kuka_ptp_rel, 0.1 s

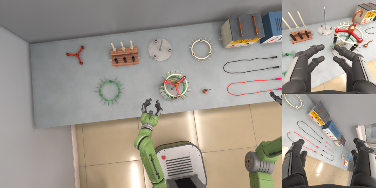R joints 20 5 49 101 38 -130 70, 561 -418 481, 66 -42 -62, 34 -57 75, 126, tips 18 -74 147, 18 74 147, -18 74 147, -18 -74 147. L joints 10 -15 35 88 53 -74 73, 613 171 226, 75 -35 -57, -42 -91 0, 24, tips 18 20 147, 18 -20 147, -18 -20 147, -18 20 147. Torso joints 827. Base. Camera 556 228 1345, 11 0 -99, -18 -98 -2

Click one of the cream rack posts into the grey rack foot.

R: PTP_REL {A1 -0.28, A2 0.21, A3 -0.18, A4 -0.18, A5 -0.35, A6 0.13, A7 -0.01}
L: PTP_REL {A1 0.10, A2 0.32, A3 -0.13, A4 -0.35, A5 0.11, A6 0.03, A7 -0.13}
L: GRIP(24.8)
SET_base({forward 7.3, left 5.7, turn_left -0.12})
